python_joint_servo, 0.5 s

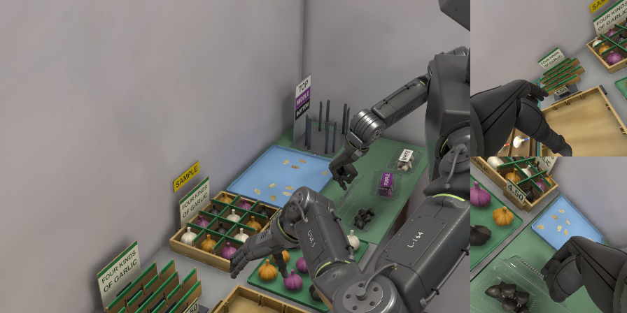R joints -32 70 -9 135 27 -68 72, 291 -317 92, -27 9 -96, 90 -33 -29, 0, tips 17 37 67, 14 40 105, 5 36 63, -8 34 56, -19 33 50. L joints 56 60 -78 133 30 -78 76, 437 181 198, 0 0 -100, -100 0 0, 81, tips 13 10 103, 18 -89 104, 3 -90 105, -11 -90 102, -24 -88 86. Torso joints 830. Base. Camera 264 1099 1033, 20 -83 -52, -98 -22 -3
right.servo_j([-0.555, 1.219, -0.149, 2.349, 0.471, -1.192, 1.258])
right.gripper.move(0.000)
right.move_thumb(0.017, 0.037, 0.067)
right.move_index(0.014, 0.040, 0.105)
right.move_middle(0.005, 0.036, 0.063)
right.move_ring(-0.008, 0.034, 0.056)
right.move_little(-0.019, 0.033, 0.050)
left.servo_j([0.976, 1.045, -1.357, 2.322, 0.526, -1.359, 1.327])
left.gripper.move(0.081)
left.move_thumb(0.013, 0.010, 0.103)
left.move_index(0.018, -0.089, 0.104)
left.move_middle(0.003, -0.090, 0.105)
left.move_ring(-0.011, -0.090, 0.102)
left.move_little(-0.024, -0.088, 0.086)
torso.move(0.830)
base.move(0.000, 0.000, 0.000)

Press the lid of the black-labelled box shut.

right.servo_j([-0.902, 1.094, -0.142, 2.474, -0.123, -1.133, 1.456])
right.move_index(0.014, 0.041, 0.105)
right.move_middle(0.005, 0.037, 0.063)
left.servo_j([0.977, 1.045, -1.356, 2.322, 0.528, -1.360, 1.326])
